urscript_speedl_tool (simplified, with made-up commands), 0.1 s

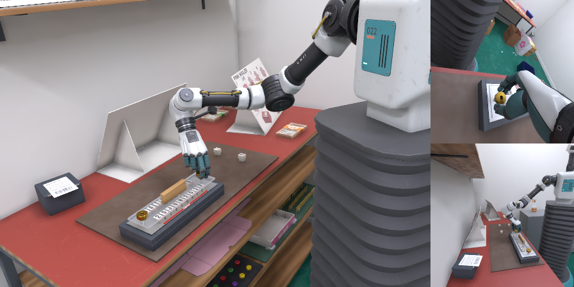R -87 548 1035, -1 100 0, 36 0 -93, 29, tips 15 25 124, 24 69 126, 7 69 126, -10 40 66, -22 39 59. Base. Camera 637, -3 40 92, 100 7 0

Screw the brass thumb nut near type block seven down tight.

speedl(in_tool([-0.007, 0.003, -0.001, 0.02, -0.03, -0.43]), a=5)
rq_move(191)
set_thumb([0.000, 0.000, 0.000])
set_index([0.000, 0.000, 0.000])
set_middle([0.000, -0.011, -0.001])
set_ring([0.000, 0.000, 0.000])
set_little([0.000, 0.000, 0.000])
set_base([0.000, 0.000, 0.00])
